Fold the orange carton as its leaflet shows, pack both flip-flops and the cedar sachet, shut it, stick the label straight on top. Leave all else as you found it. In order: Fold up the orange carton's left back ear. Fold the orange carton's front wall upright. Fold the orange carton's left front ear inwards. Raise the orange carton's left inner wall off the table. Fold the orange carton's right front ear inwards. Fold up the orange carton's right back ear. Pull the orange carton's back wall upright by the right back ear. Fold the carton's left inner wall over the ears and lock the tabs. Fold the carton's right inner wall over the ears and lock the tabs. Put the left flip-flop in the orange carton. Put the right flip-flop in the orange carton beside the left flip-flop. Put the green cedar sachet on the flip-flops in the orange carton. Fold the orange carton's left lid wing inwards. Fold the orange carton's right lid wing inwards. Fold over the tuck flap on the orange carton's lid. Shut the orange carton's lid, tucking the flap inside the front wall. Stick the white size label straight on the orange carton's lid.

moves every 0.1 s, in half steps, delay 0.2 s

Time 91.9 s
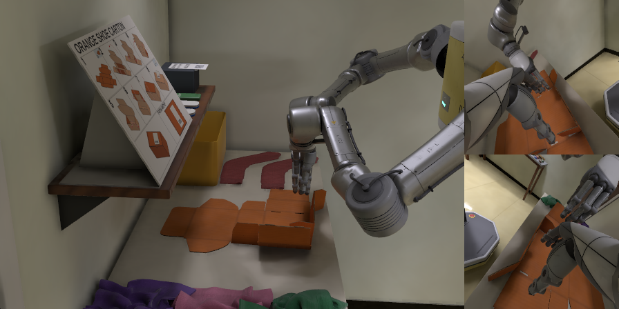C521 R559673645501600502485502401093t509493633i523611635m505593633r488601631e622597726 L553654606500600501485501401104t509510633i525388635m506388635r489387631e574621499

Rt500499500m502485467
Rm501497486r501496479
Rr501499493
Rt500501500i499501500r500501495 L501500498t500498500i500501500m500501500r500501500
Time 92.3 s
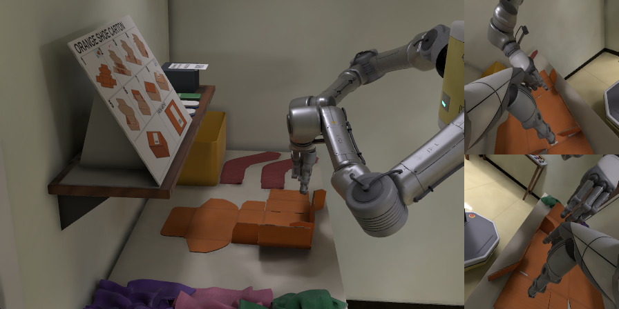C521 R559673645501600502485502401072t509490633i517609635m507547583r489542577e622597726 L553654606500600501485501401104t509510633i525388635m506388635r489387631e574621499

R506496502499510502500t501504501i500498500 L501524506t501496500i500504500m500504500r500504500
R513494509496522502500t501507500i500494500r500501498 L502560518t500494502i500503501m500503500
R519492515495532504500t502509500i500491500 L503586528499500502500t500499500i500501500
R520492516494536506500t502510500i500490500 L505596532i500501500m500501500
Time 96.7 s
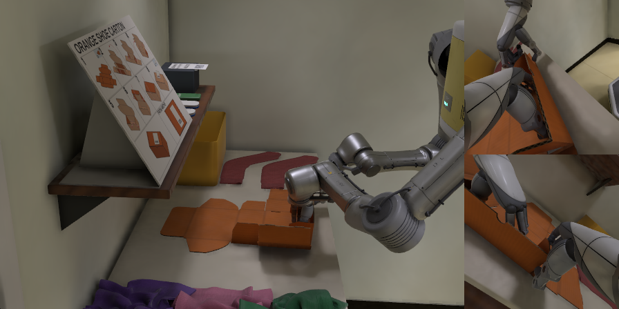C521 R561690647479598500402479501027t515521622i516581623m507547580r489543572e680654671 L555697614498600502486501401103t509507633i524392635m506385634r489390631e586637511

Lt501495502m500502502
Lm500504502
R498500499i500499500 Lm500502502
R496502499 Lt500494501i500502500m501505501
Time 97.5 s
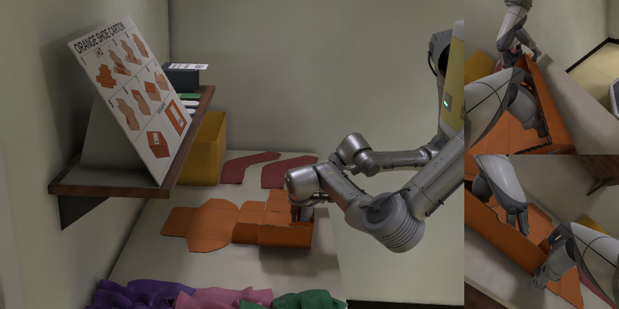C521 R561690647479598500402479501026t515521622i517580623m507547580r489543572e679654671 L555697614499600502486502401103t509508634i525393636m506384634r489390631e586637511

R499500497t500502500i500498500 Lt500484503i499507502m500508502
R498500492t501505500i501495500e496502502 Lt500485502i499507501
R497500486 Lt500485502
R497500486t500499500i501495500 Lt500483502
R496500488i501495500 Lt500484503
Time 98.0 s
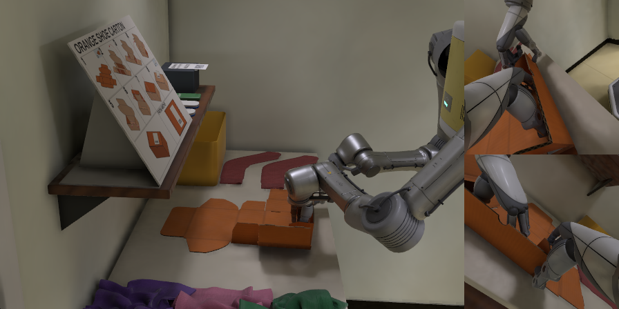C521 R561690646479598500402479501024t515522623i517578624m507547580r489543572e679655671 L555697614499600502486502401103t509507634i525393636m506385634r489390631e586637511

R497500486i500495500 Lt500485502i500506501
R499500487i500495500 Lt500487502i500505501
R498500489i500495500 Lt500488502m501506502
R498500489i500495500 Lt500488502i500504501
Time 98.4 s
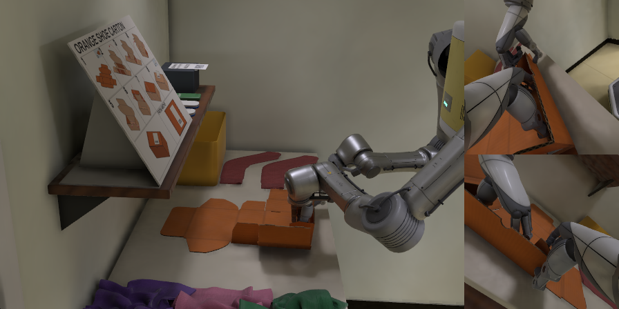C521 R561690644480598500402480501023t515520623i518572624m507547580r489543572e678655670 L555697614499600502486502401103t509508633i525393636m506385634r489390631e586637511

R496500488i500495500 Lt500489502
R496500488i500495500 Lt500490502i500503501
R498500489i501495500 Lt500490502
R498500489i501494500 Lt500490502
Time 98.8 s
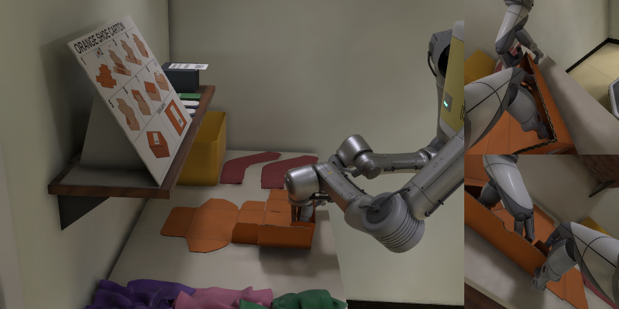C521 R560690642480598500402480500021t514519623i518566624m507547580r489543572e678656669 L555697614499600502486502401103t509508633i525393636m506385634r489390631e586637511

R498500489i501494500 Lt500489502
R498500489i500494500 Lt500489502i499504501
R497502486i500494499 Lt500488502
R497502486t501507499i501496498m500500499r500500499 Lt500488502
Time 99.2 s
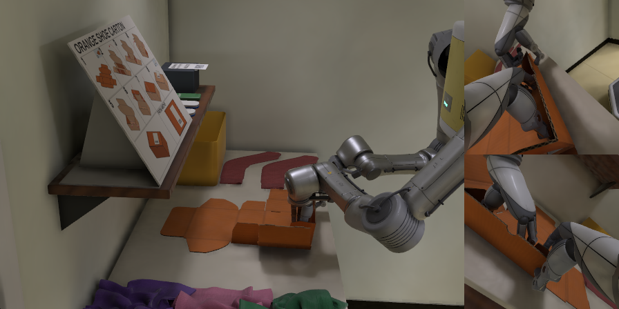C521 R560690640480598500402480500018t514519623i519560624m507547580r489543572e677656667 L555697614499600502486502401103t509508633i525393636m506385634r489390631e586637511

R498500489t501512498i502493495m500500497r500500497 Lt500488502
Rt501517496i502489492 Lt500488502
Rt501515496i502491494m500500497r500500497 Lt500488502
Rt501515497i500493497m500500497r500500497 Lt500488502
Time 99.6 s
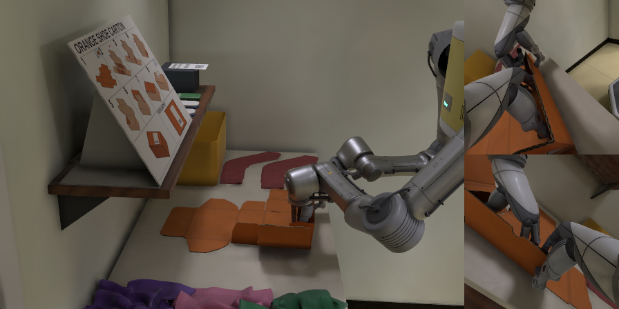C521 R560690638480598500402480500011t515523622i521553621m507548578r489544570e677657665 L555697614499600502486502401103t509508633i525393636m506384634r489390631e586637511

Rt501516497m500500497r500500497 Lt500489502
Rt502517496i499493497m500500497r500500497 Lt500489502
Rt502517496i501493497m500500497r500500497 Lt500489502
Rt501517495m500500497r500501497 Lt500489502
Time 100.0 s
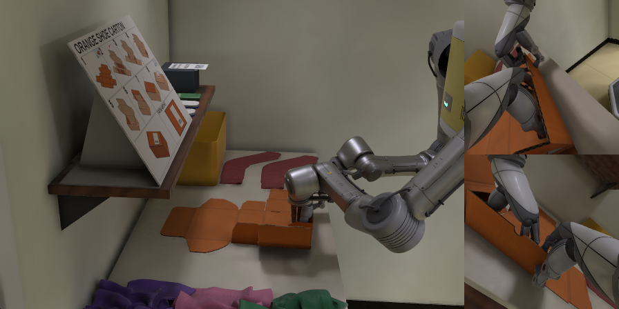C521 R560690638480598500402480501007t515525622i521548619m507548575r489544567e677657665 L555697614499600502486502401102t509507633i524394636m506384635r489390631e586637511

Rt501517495m500500497r500501497 Lt500489502
Rt501517496m500500497r500501497 Lt500489502
Rt501517496m500500497r500501497 L504520493t500489502
Rt501517496i501494496m500500497 L504510493t500489502
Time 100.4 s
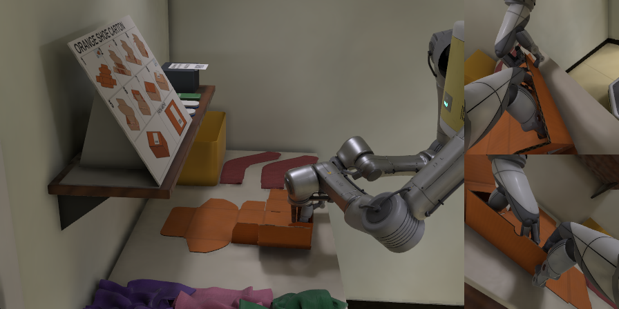C521 R560690638480598500402480501007t515525622i521548620m507548572r489545563e677657665 L555697614499600502486502401102t509507633i524394636m506384635r489390631e586637511

Rt501517496m500500497r500501498 L503498495t500489502
Rt501517496 L501488496t500490501
Rt501517495i501494496m500500498 L481482507t499494501
Rt501515495i501493496 L458480515t499509498i501495498m500502499
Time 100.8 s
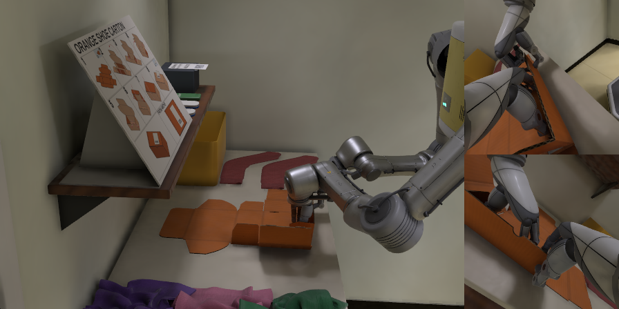C521 R559690638480598500402480501006t516526623i522548620m507549569r489546560e677657665 L555697613499600501486501401091t510500635i524396637m506388636r489390631e585637510

Rt500515496 L449490519m500501499
Rt500514496 L453502516i501495499
Rt500514496 L472516513i500498500
Rt500514496 L491524503
